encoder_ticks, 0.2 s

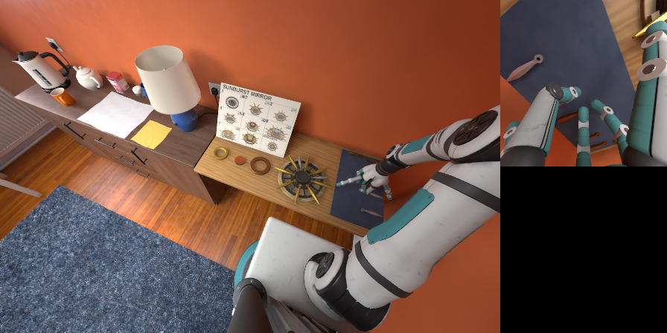R joints 16 35 112 1 33 -24, 530 -135 63, 0 1 -100, 99 13 0, 25, tips 0 -20 147, 112 -37 129, 12 16 147, -12 16 147, -112 -37 129. Torso joints 710. Base. Camera 4 213 830, 46 20 -87, 40 -91 0
2234,2449,3319,2057,2426,1771,25,0,-20,147,112,-37,129,12,16,147,-12,16,147,-112,-37,129,710,0,0,2048

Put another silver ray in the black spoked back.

2301,2485,3267,2051,2440,1773,25,0,-20,147,112,-37,130,12,17,147,-12,16,147,-112,-37,129,710,0,0,2048
